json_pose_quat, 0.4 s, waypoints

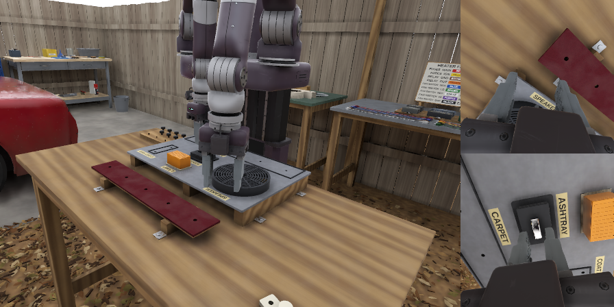R 217 37 115, 0 0 -100, 100 1 0, 23. L 416 321 132, 0 0 -100, 50 -87 0, 55. Base. Camera 834 717 413, -70 -63 -35, -68 73 5
{"right": {"position": [0.217, 0.037, 0.115], "rotation": [0.001, 0.705, 0.709, -0.002], "gripper": 0.023}, "left": {"position": [0.416, 0.321, 0.132], "rotation": [0.000, -0.966, -0.260, -0.002], "gripper": 0.055}, "base": [0.000, 0.000, 0.000]}

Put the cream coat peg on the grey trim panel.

{"right": {"position": [0.216, 0.037, 0.129], "rotation": [0.001, 0.705, 0.709, -0.003]}, "left": {"rotation": [0.001, -0.966, -0.260, -0.002]}}
